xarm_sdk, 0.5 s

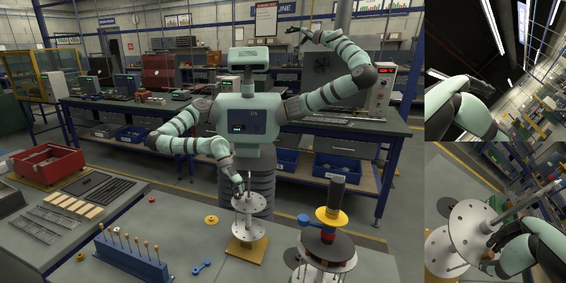R 423 -18 250, 4 -1 -100, 71 70 2, 21, tips 13 22 105, 20 55 105, 6 56 106. L -152 209 791, -39 -78 -50, 25 43 -87, 81, tips 13 10 103, 18 -89 104, 3 -90 105. Base. Camera 1212 62 812, -90 -19 -39, -19 98 -4
right.set_servo_cartesian([423.3, -18.4, 250.5, 178.7, 2.2, 134.6])
right.set_gripper_position(223)
right.move_thumb(13.0, 22.0, 104.7)
right.move_index(20.4, 55.0, 105.4)
right.move_middle(5.6, 56.4, 106.0)
left.set_servo_cartesian([-152.4, 208.6, 791.3, -120.0, 1.7, 152.6])
left.set_gripper_position(850)
left.move_thumb(12.8, 10.3, 103.3)
left.move_index(17.8, -89.0, 104.3)
left.move_middle(3.4, -89.5, 105.2)
base.move(0.0, 0.0, 0.0)

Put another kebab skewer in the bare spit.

right.set_servo_cartesian([422.9, -21.3, 274.8, 178.7, 2.2, 134.6])
right.set_gripper_position(247)
right.move_thumb(13.2, 21.0, 104.6)
right.move_index(20.4, 56.9, 105.9)
right.move_middle(5.6, 57.6, 105.0)
left.set_servo_cartesian([-152.4, 208.5, 791.4, -120.0, 1.7, 152.6])
left.move_thumb(12.7, 10.3, 103.3)
